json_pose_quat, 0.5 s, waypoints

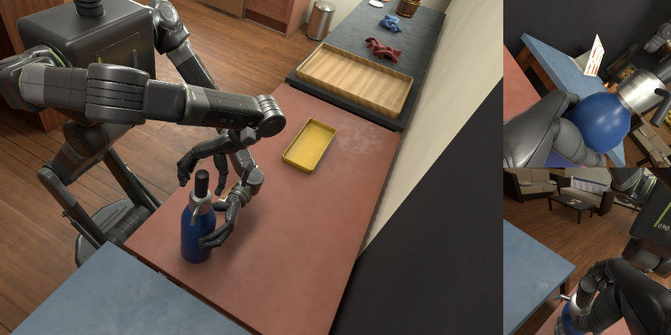R 431 -148 302, 11 -43 -90, -97 -26 0, 69, tips 15 6 124, 21 89 125, 4 90 125, -13 88 122, -28 89 109. L 432 -149 137, -64 -76 -9, -77 64 0, 85, tips 15 3 124, 21 -97 126, 4 -97 126, -13 -97 122, -28 -95 107. Base. Camera 692 -581 918, -22 65 -72, 87 47 15
{"right": {"position": [0.431, -0.148, 0.302], "rotation": [0.138, 0.773, -0.593, 0.179], "gripper": 0.069, "thumb": [0.015, 0.006, 0.124], "index": [0.021, 0.089, 0.125], "middle": [0.004, 0.090, 0.125], "ring": [-0.013, 0.088, 0.122], "little": [-0.028, 0.089, 0.109]}, "left": {"position": [0.432, -0.149, 0.137], "rotation": [0.612, 0.312, -0.668, 0.287], "gripper": 0.085, "thumb": [0.015, 0.003, 0.124], "index": [0.021, -0.097, 0.126], "middle": [0.004, -0.097, 0.126], "ring": [-0.013, -0.097, 0.122], "little": [-0.028, -0.095, 0.107]}, "base": [0.000, 0.000, 0.000]}

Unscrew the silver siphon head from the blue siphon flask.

{"right": {"position": [0.431, -0.148, 0.303], "rotation": [0.161, 0.396, -0.901, 0.071], "gripper": 0.047, "thumb": [0.015, 0.017, 0.124], "index": [0.021, 0.078, 0.125], "middle": [0.004, 0.080, 0.125], "ring": [-0.013, 0.077, 0.122], "little": [-0.028, 0.080, 0.109]}, "left": {"position": [0.432, -0.149, 0.136], "rotation": [0.611, 0.311, -0.671, 0.283], "gripper": 0.069, "thumb": [0.015, -0.043, 0.121], "index": [0.020, -0.074, 0.127], "middle": [0.004, -0.085, 0.125], "ring": [-0.013, -0.091, 0.122], "little": [-0.028, -0.092, 0.108]}, "base": [0.000, -0.001, 0.000]}
